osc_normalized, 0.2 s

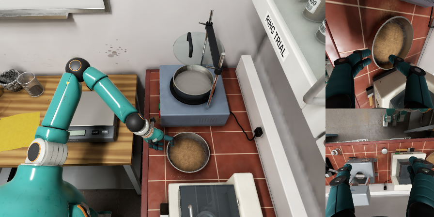R 363 -241 470, 0 0 -100, 0 100 0, 126, tips 0 -75 146, 12 74 147, -12 74 147. L 455 339 103, 49 -2 -87, 87 -6 50, 39, tips 0 29 145, 12 -27 146, -12 -27 146. Camera 441 -52 998, 0 55 -84, 100 -2 -1

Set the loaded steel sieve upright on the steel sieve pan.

[0.000, 0.000, 0.000, 0.000, 0.000, 0.000, -1.00, 0.000, 0.000, 0.000, 0.000, 0.000, 0.000, 0.000, 0.000, 0.000, 0.004, 0.002, -0.060, -0.012, -0.005, 0.007, 0.37, 0.000, 0.000, 0.000, 0.000, 0.000, 0.000, 0.000, 0.000, 0.000]
